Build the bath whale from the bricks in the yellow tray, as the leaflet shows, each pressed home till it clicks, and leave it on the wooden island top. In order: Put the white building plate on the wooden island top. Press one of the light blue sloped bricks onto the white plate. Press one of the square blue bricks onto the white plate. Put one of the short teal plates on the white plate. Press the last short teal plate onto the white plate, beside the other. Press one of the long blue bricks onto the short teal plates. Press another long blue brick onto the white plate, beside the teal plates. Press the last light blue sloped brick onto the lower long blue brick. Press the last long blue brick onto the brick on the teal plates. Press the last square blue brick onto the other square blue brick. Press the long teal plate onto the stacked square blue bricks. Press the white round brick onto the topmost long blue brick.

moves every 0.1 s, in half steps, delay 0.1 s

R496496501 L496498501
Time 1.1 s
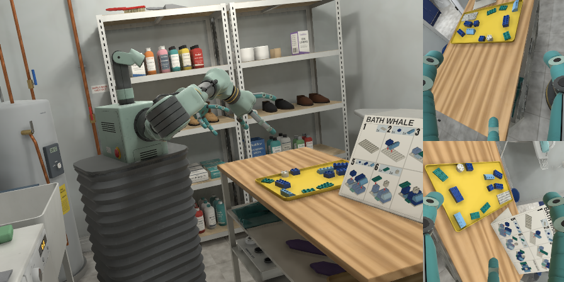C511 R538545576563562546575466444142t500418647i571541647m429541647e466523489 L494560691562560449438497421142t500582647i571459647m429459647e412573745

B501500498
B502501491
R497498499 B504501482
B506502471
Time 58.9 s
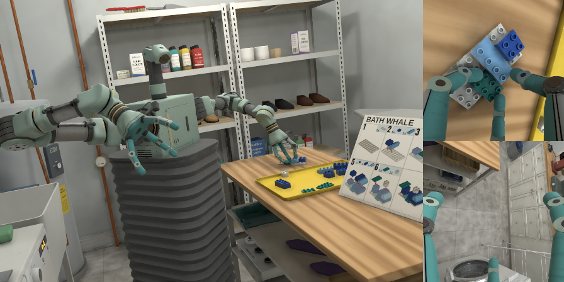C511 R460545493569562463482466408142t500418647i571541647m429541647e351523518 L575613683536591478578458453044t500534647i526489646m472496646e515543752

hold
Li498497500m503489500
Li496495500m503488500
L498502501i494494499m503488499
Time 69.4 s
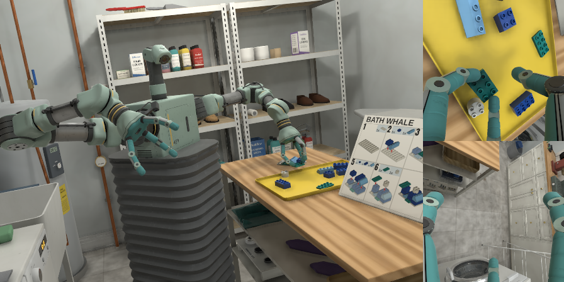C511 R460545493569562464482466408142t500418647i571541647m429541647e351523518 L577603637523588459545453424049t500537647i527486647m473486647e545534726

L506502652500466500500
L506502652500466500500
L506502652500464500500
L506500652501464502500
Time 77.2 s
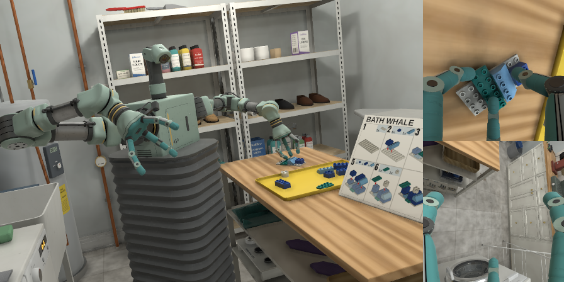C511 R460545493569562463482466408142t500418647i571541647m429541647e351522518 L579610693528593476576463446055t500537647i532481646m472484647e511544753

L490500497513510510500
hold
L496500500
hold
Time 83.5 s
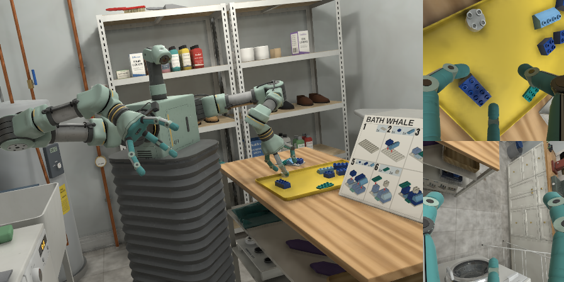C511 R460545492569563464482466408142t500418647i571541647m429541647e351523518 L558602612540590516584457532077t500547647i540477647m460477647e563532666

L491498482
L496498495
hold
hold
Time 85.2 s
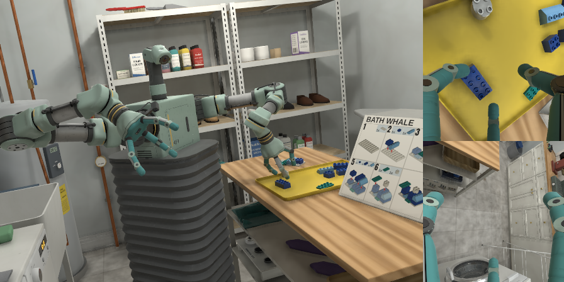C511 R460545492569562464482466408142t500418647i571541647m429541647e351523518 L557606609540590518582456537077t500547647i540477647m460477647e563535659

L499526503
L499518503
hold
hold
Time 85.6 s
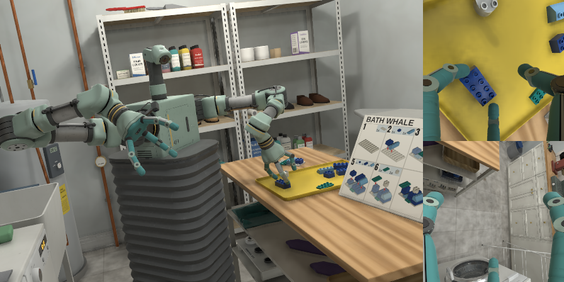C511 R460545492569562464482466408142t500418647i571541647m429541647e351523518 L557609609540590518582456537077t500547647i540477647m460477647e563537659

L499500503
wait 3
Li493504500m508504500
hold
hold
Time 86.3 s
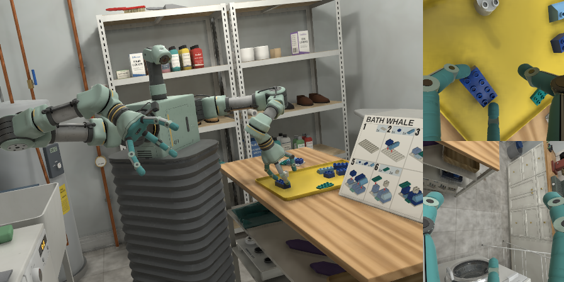C511 R460545492569562464482466408142t500418647i571541647m429541647e351523518 L557610609540590518582456537072t500547647i537479647m463478647e563538659

hold
Li497501500m502502500
Li495502499m503502499
Li494502499m505503499
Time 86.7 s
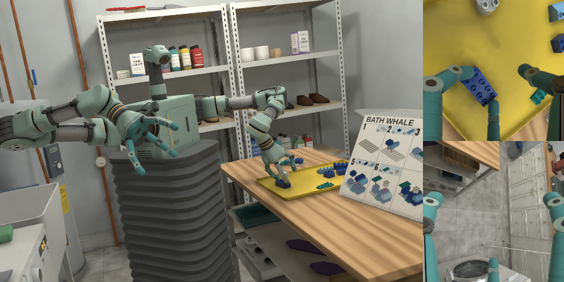C511 R460545492569562464482466408142t500418647i571541647m429541647e351523518 L557610609540590518582456537068t500547647i534481647m466481647e563538659

Li492502499m506502499
Li491502498m508501498
Li490502498m510500498
hold
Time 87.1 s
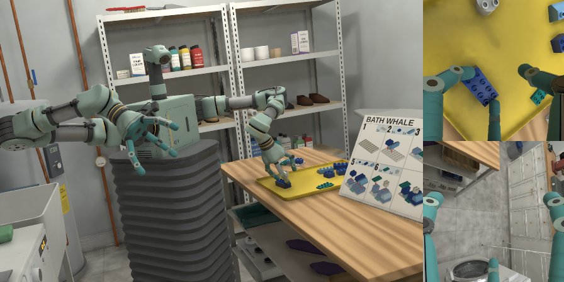C511 R460545492569562464482466408142t500418647i571541647m429541647e351523518 L557610609540590518582456537067t500547647i534481647m465482647e563538659

hold
L499486503
L500472504
L501454508499504498500
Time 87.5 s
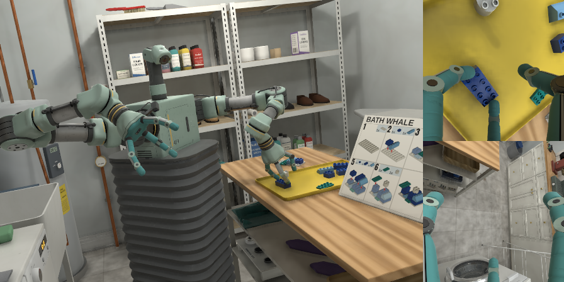C511 R460545492569562464482466408142t500418647i571541647m429541647e351523518 L557609609540590518582456537067t500547647i534482647m465481647e563538659

L508446520500508500500
L521452552500522500500
L536466587500536500500
L546482617500550500500
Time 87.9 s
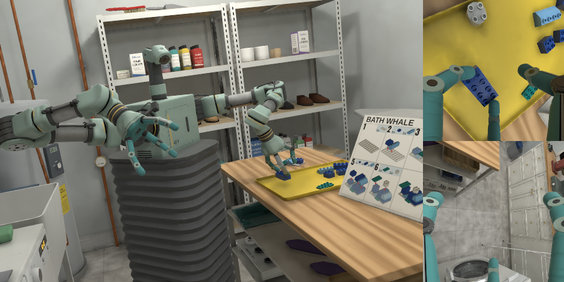C511 R460545492569562464482466408142t500418647i571541647m429541647e351523518 L559601613541590516584456532067t500547647i534482647m465481647e563532663

L551492635500556500500
L550496642500558500500
L546498643500556500500
L544498644500556500500e411514716
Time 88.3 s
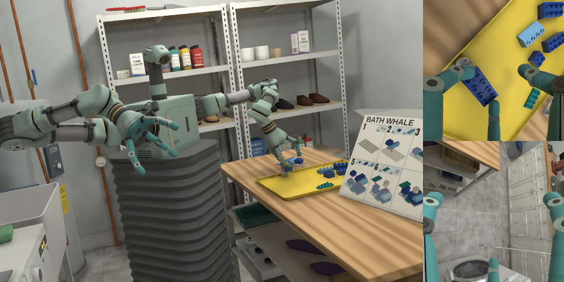C511 R460545493569562464482466408142t500418647i571541647m429541647e351523518 L567600633543590503590456505067t500547647i534482647m465481647e561530692

L540498644500554500500e389522709
L534498646500556500500e369530692
L528500648500556500500e354542674
L522500648500556500500
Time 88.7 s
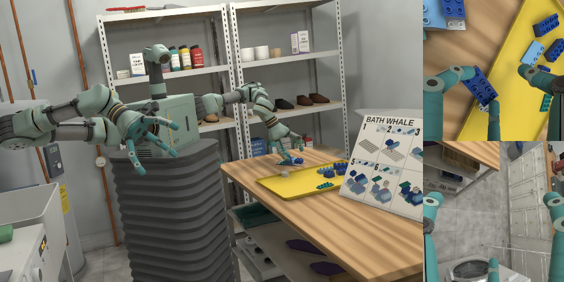C511 R460545493569562464482466408142t500418647i571541647m429541647e351522518 L574600655542590490588457478067t500547647i534482647m465481647e545532726

L516500649500558500500
L510500645502556499500
L506500635502554499500
L503508604501544497500
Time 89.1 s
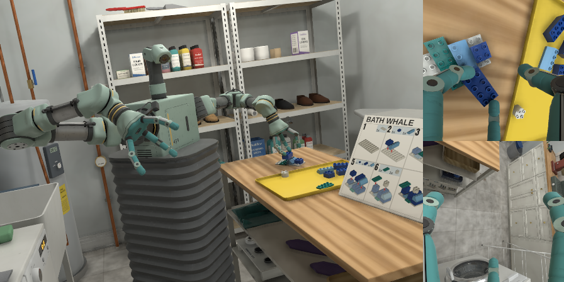C511 R460545493569562464482466408142t500418647i571541647m429541647e351522518 L576600678536590478577457453067t500547647i534482647m465481647e520541748

L501516573502530499500
L500516539502518499500
hold
hold
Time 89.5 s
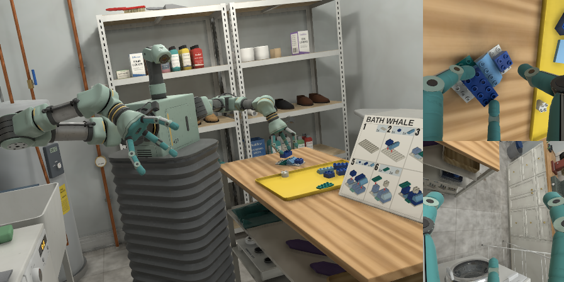C511 R460545493569562463482466408142t500418647i571541647m429541647e351522518 L576602689532590472568457440067t500547647i534482647m465481647e508545755

L498500501500500500500
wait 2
L497508497500498500500
L498518494499498503500
L498524494
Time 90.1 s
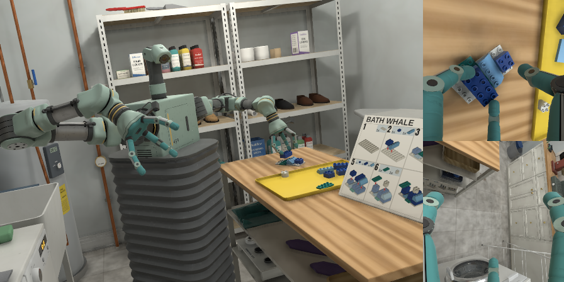C511 R460545493569562463482466408142t500418647i571541647m429541647e351522518 L577603690532590472568457440067t500547647i534482647m465481647e507545755

L500524496
L501518497500498500500
L501514497
hold
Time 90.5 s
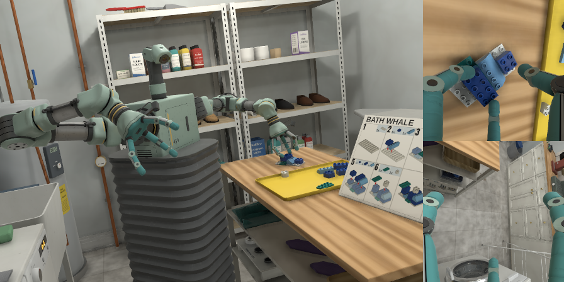C511 R460545493569562463482466408142t500418647i571541647m429541647e351522518 L577606689531591472569458441067t500547647i534482647m465481647e509545754

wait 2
L498500501i499499500m502500500
L498498501i499500500m501500500
Lt500501500i501500500m499500500
L498496501t500499500
L498490501503500503500t500497500
L496482501508500510500i504497500m497497500
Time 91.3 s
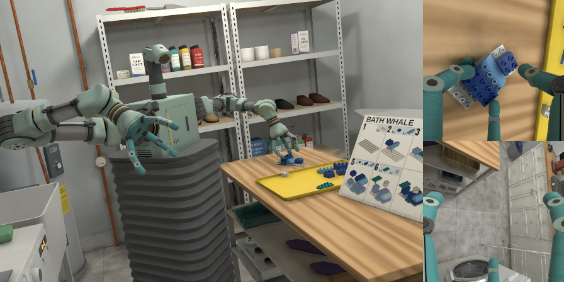C511 R460545493569562463482466408142t500418647i571541647m429541647e351522518 L577607689532591472569458441068t500547647i534482647m465481647e509545754

L497486503518502519500
L495494504524502527500
L495502504526502528500i501498500
L494504502523500525500
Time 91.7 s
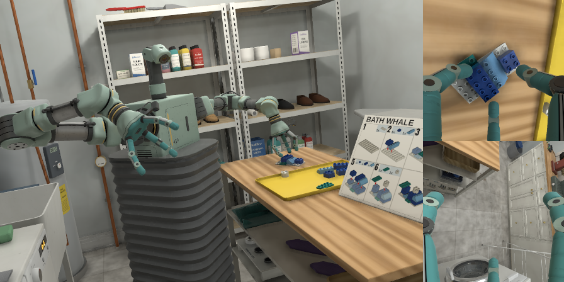C511 R460545493569562463482466408142t500418647i571541647m429541647e351522518 L576605689524595479571468438071t500544647i538479647m463479647e514543752

hold
hold
hold
hold
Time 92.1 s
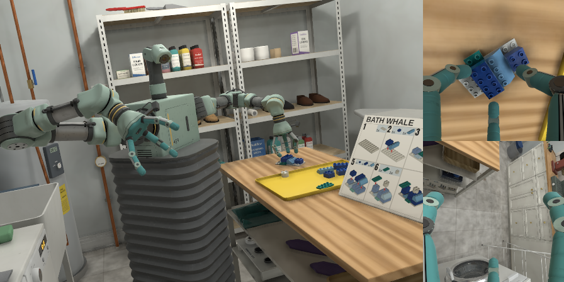C511 R460545493569562464482466408142t500418647i571541647m429541647e351522518 L576606690513598488574482435071t500544647i538478647m462479647e521541748

hold
hold
hold
hold
L496500500
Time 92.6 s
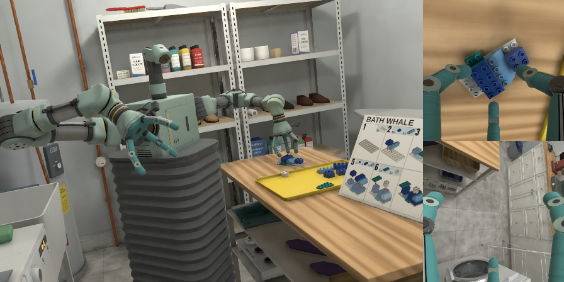C511 R460545493569562463482466408142t500418647i571541647m429541647e351522518 L576606690513598488574482435071t500544647i538478647m462479647e521541748

hold
hold
L497498499
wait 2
Lt500507500i491505501m509505501
Li493504502m507504502
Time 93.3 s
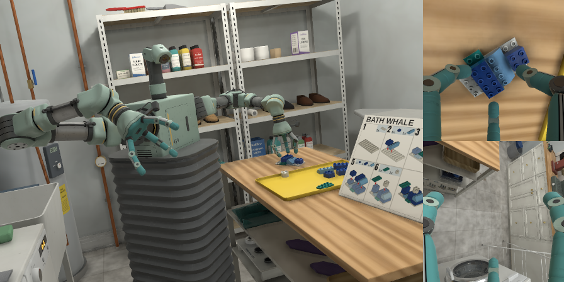C511 R460545493569562463482466408142t500418647i571541647m429541647e351522518 L575606690513598488574482435071t500544647i538478647m462479647e521541748

Li492504502m508504502
Li491505500m509505500
Li490506499m510506499
Li489506499m511506499
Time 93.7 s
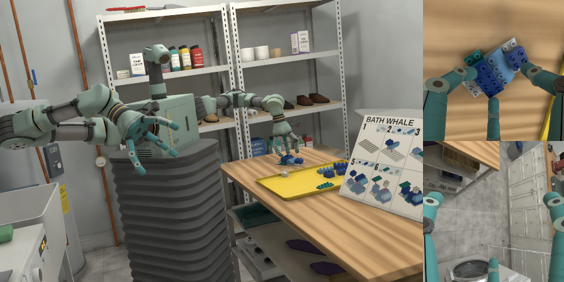C511 R460545493569562463482466408142t500418647i571541647m429541647e351522518 L575606690513598488574482435063t500551647i529483649m471483649e521541748

Li490506498m510506498
Li492505499m508504499
Li495503499
hold
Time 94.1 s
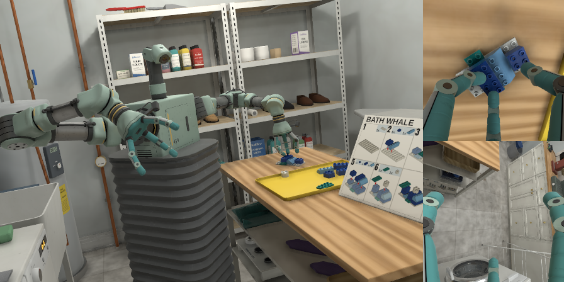C511 R460545493569562463482466408142t500418647i571541647m429541647e351522518 L575606690513598488574482435044t500551647i517490647m483490647e521541748

hold
L498506501
L497514499
L497524499
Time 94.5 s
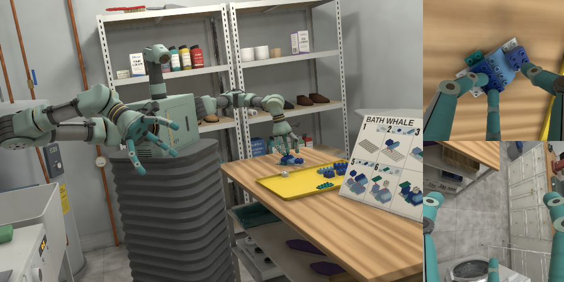C511 R460545493569562463482466408142t500418647i571541647m429541647e351522518 L575607690513598488574482435041t500551647i515491647m485491647e521541748

L499530498
L499534498
L498538501i501499500m498499500
L498540501i503497502m497497502
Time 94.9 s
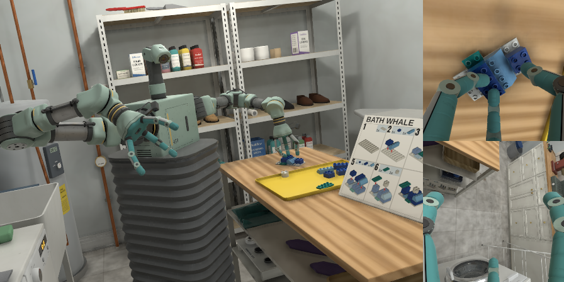C511 R460545493569562464482466408142t500418647i571541647m429541647e351522518 L575609689514598488574482435038t500551647i514493645m487493645e521541748

L498538501i503495504m494495504
L500536500i501496503
L500532500i498496503m495493504
L500520500i496495502m496492504
L500504500
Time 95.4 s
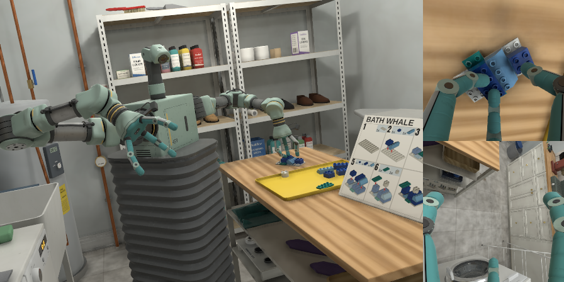C511 R459545493569562464482466408142t500418647i571541647m429541647e351522518 L575610689515598489574482436038t500551647i514493644m487494644e522541748

L498484501
L496470501499500503500i502499503m498498503
L494468502i505500503m498500503
Li504502502
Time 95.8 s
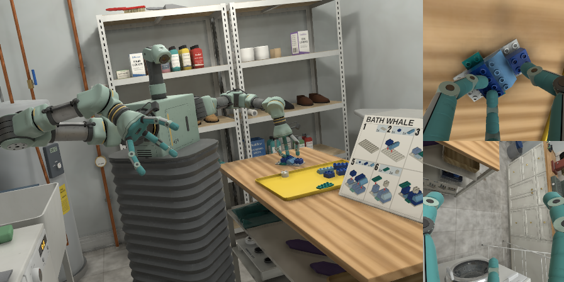C511 R460545493569562463482466408142t500418647i571541647m429541647e351522518 L576608689513598489574483435042t500551647i512489646m485488647e522541748

Li501501500m501502500
Lm501501499
Li499500499
hold
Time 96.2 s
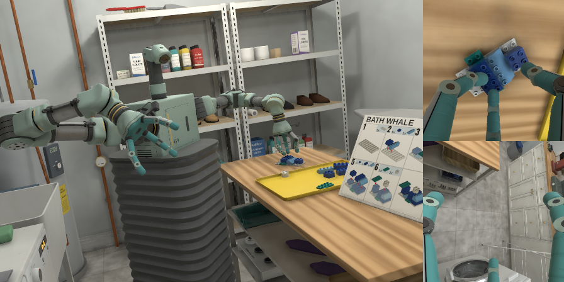C511 R460545493569562463482466408142t500418647i571541647m429541647e351522518 L575606689513598488574483436041t500551647i515491647m485491647e521540748

L499490498500498500500t500491500i521488499m479488499
L503474497499494498500t500496500i525486500m475486500
L516462485499480496500m478488499
L532464468497460493500
L549476450496438491500
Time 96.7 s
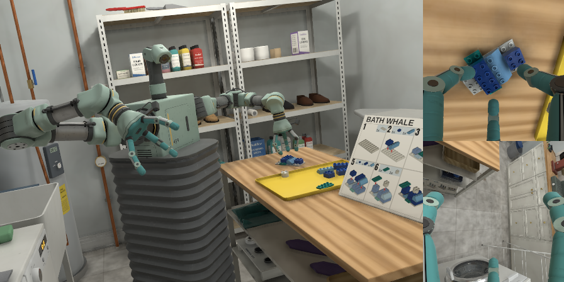C511 R460545493569562463482466408142t500418647i571541647m429541647e351522518 L576603689514598488576482438070t500546647i536480647m464479647e521540748

Re498500501 L561490437495424487500e569474447
L568498432497416486500
L569502430498412484500
L569502430498410484500
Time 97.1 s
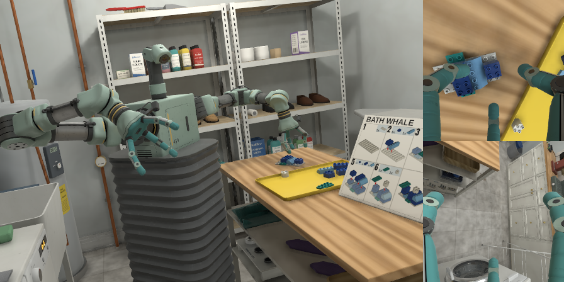C511 R460545493569562463482466408142t500418647i571541647m429541647e351522518 L585600680523597493592476469076t500547647i540477647m460477646e531537741

L569504430500410483500
L571504429502412482500
L573504428502412484500
L573504428505412485500
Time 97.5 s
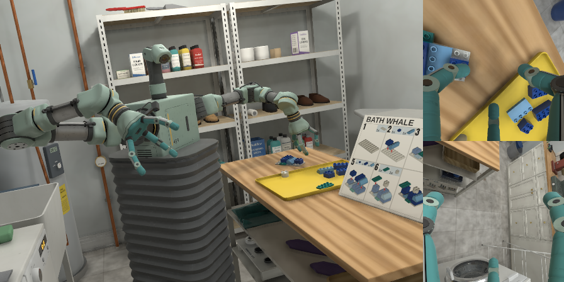C511 R460545493569562463482466408142t500418647i571541647m429541647e351522518 L597600670531595507593468516077t500547647i540477647m460477646e545533726

L573504428507412484500
L573504428509412486500e567492338
L573504428512412487500e557498325
L572504431511414489500
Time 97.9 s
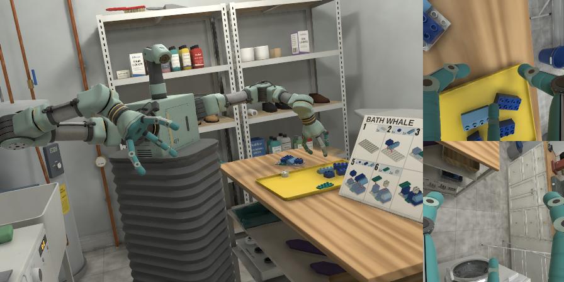C511 R460545493569562463482466408142t500418647i571541647m429541647e351522518 L609601659531592525573460555077t500547647i540477647m460477646e557533704

L567502435511420489500
L560502444509430490500
L546502458508444493500
L532500472506460493500
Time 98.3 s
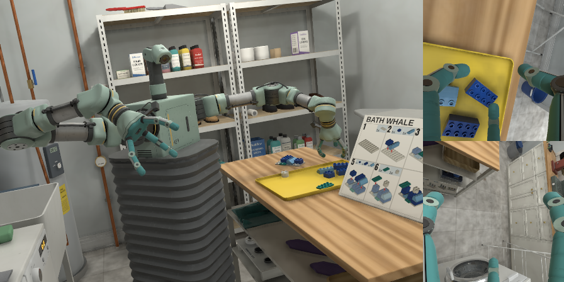C511 R460545492569563463482466408142t500418647i571541647m429541647e350523519 L621602647519588544536452580077t500547647i540477647m460477646e564535670

L516500487
hold
hold
hold
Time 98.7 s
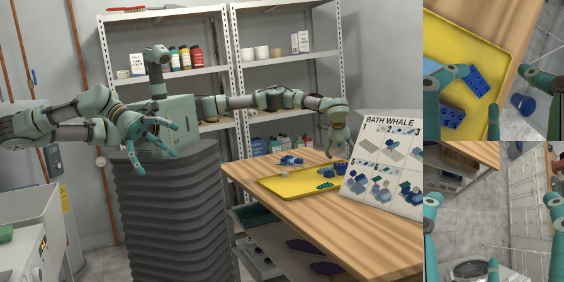C511 R460545492569562464482466408142t500418647i571541647m429541647e350523519 L624602645514586548524450583077t500547647i540477647m460477646e563537662

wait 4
L500500504
hold
hold
hold
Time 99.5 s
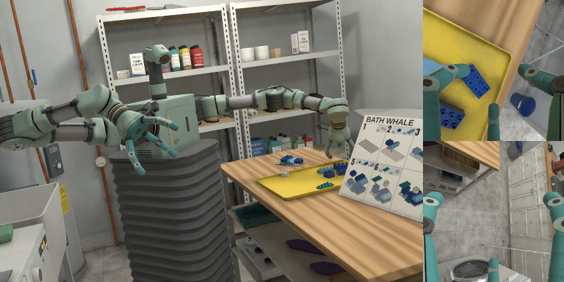C511 R460545492569562464482466408142t500418647i571541647m429541647e350523519 L624602645514586548524450583077t500547647i540477647m460477646e563537662

L497512503
L497524503
L497532503
L498532505
L499530503
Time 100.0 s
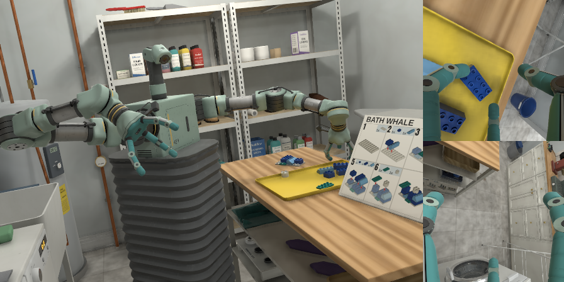C511 R460545492569562464482466408142t500418647i571541647m429541647e350523519 L624605645514586548524450583077t500547647i540477647m460477646e563539662

L497526503
L499518503
hold
hold
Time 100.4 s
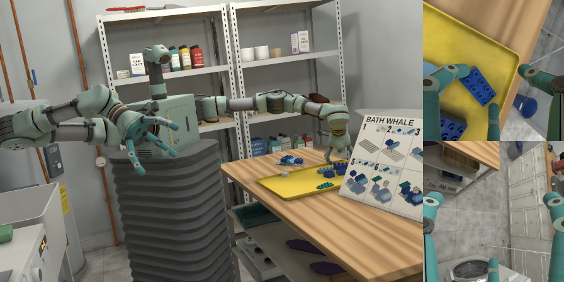C511 R460545492569562464482466408142t500418647i571541647m429541647e350523519 L624609645514586548524450583077t500547647i540477647m460477646e563542661

hold
hold
Li493504500m508504500
hold
hold
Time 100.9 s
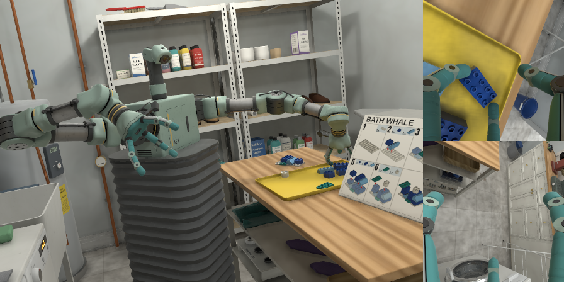C511 R460545492569562464482466408142t500418647i571541647m429541647e350523519 L624610645514586548524450583072t500547647i537479647m463479647e563542661

hold
Li497501499
Li495501499m504501500
Li493501498m505502500
Li492501498m507502500
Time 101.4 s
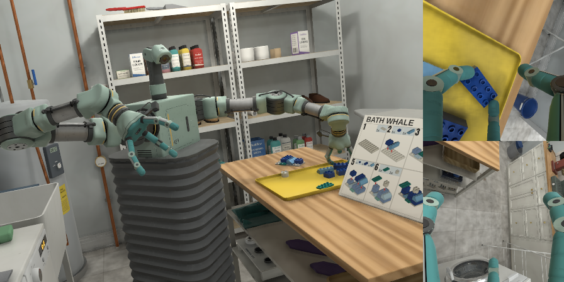C511 R460545492569562464482466408142t500418647i571541647m429541647e350523519 L624610645514586548524450583068t500547647i534481647m466481647e563542661

Li491501498m508503499
Li491501498m511502498
hold
hold
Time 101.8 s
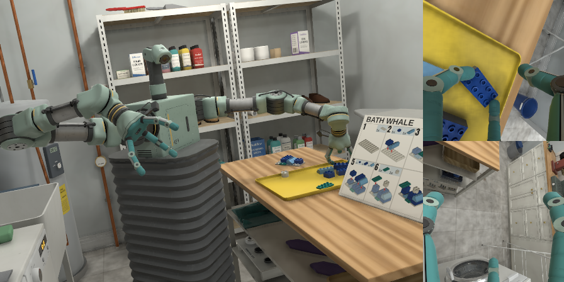C511 R460545492569562464482466408142t500418647i571541647m429541647e350523519 L624610645514586548524450583067t500547647i533481647m465482648e563542661

L497494503
L499486503
L499470503
L497456503
L491444510499506503500
